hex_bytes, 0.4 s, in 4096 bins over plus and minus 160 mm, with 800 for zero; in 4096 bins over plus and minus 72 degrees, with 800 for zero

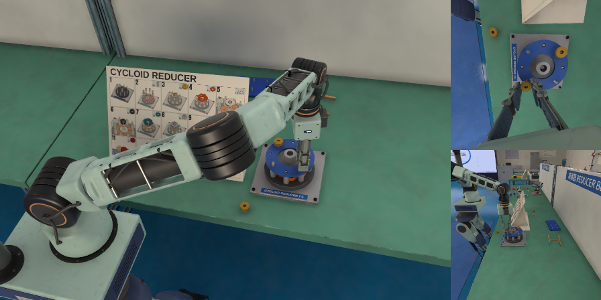R 130 903 780, 0 100 0, -2 0 100, 24. Base. Camera 1024, -6 74 67, 100 8 0

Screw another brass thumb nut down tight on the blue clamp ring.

8018288208018027FBE2F800800800
